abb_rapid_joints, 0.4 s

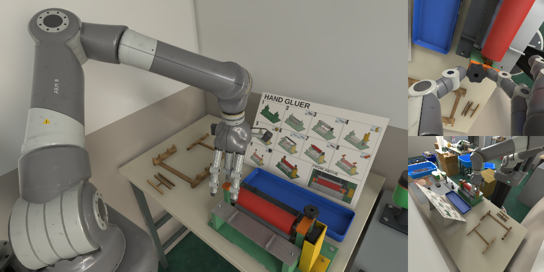R joints -54 53 -85 123 36 79 85, 480 -81 1025, -1 -1 -100, -98 -20 1, 35, tips 0 -30 176, 30 99 174, 0 28 179, -30 95 176. Torso joints 817. Base. Camera 16 -368 1518, 64 54 -55, 59 -80 -10
MoveAbsJ [-54.1,52.5,-85.1,123.0,35.6,79.5,85.4], vmax, fine, tool0;
g_MoveTo 34.5;
Set_thumb [0.0,-29.7,176.0];
Set_index [30.3,99.2,174.3];
Set_middle [0.0,28.1,178.7];
Set_ring [-30.3,94.7,175.9];
Set_torso [817.3];
Set_base [0.0,0.0,0.0];

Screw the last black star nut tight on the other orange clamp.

MoveAbsJ [-54.1,52.6,-85.1,123.0,35.7,79.5,85.5], vmax, fine, tool0;
g_MoveTo 88.2;
Set_thumb [0.0,-57.9,175.9];
Set_index [30.3,119.6,161.1];
Set_middle [0.0,55.2,178.4];
Set_ring [-30.3,119.7,160.9];
